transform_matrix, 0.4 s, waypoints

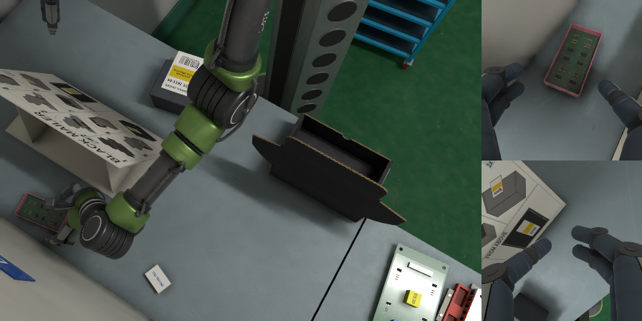R 505 -69 984, 35 15 -93, 4 -99 -15, 22, tips 0 -20 145, 12 19 147, -12 19 146. L 574 360 861, 71 -15 -69, -27 -96 -8, 82, tips 0 50 146, 12 -49 147, -12 -49 147. Base. Camera 227 630 1812, -8 -31 -95, -97 23 1
right matrix: 0.937 0.041 0.347 0.505 -0.013 -0.989 0.150 -0.069 0.349 -0.145 -0.926 0.984; gripper: 0.022; thumb: 0.000 -0.020 0.145; index: 0.012 0.019 0.147; middle: -0.012 0.019 0.146
left matrix: 0.647 -0.273 0.712 0.574 -0.241 -0.959 -0.148 0.360 0.723 -0.076 -0.686 0.861; gripper: 0.082; thumb: 0.000 0.050 0.146; index: 0.012 -0.049 0.147; middle: -0.012 -0.049 0.147
base: 0.000 0.000 0.000

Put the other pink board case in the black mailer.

right matrix: 0.937 0.041 0.347 0.505 -0.013 -0.989 0.150 -0.070 0.349 -0.145 -0.926 0.984; thumb: 0.000 -0.020 0.146; middle: -0.012 0.018 0.147
left matrix: 0.515 -0.266 0.815 0.600 -0.261 -0.954 -0.146 0.345 0.816 -0.137 -0.561 0.820; gripper: 0.081; index: 0.012 -0.048 0.147; middle: -0.012 -0.050 0.147
